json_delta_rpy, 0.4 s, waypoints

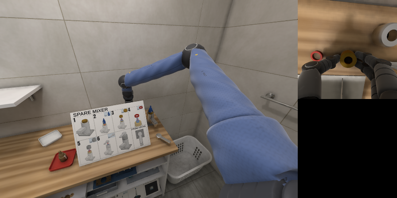R 824 -265 23, 0 -3 -100, -16 -99 3, 39, tips 0 -31 176, 15 31 177, -15 31 177. Base. Camera 137 -50 614, 77 -43 -48, -49 -87 0

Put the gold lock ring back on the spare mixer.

{"arm": {"position": {"x": -1.4, "y": -2.0, "z": 29.1}, "rotation": {"roll": -0.1, "pitch": 0.0, "yaw": -0.1}, "grip": 0.16, "thumb": {"thumb_x": 0.0, "thumb_y": 12.7, "thumb_z": -3.7}, "index": {"index_x": 0.0, "index_y": -9.2, "index_z": -2.4}, "middle": {"middle_x": 0.0, "middle_y": -11.0, "middle_z": -2.0}}}
